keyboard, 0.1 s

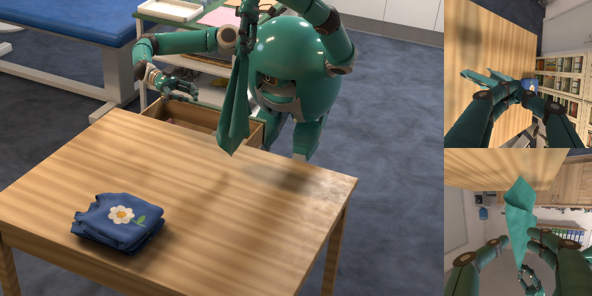R -83 1014 1856, 74 8 -67, 66 8 74, 27, tips 0 -23 145, 12 22 147, -12 21 147. L 89 775 1734, -9 75 -66, -35 -64 -68, 0, tips 0 3 145, 12 -3 147, -12 -4 148. Base. Camera 1978, 1 55 84, 100 -2 0

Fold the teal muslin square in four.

R> d7 s2 e2 L> s1 q1 j1
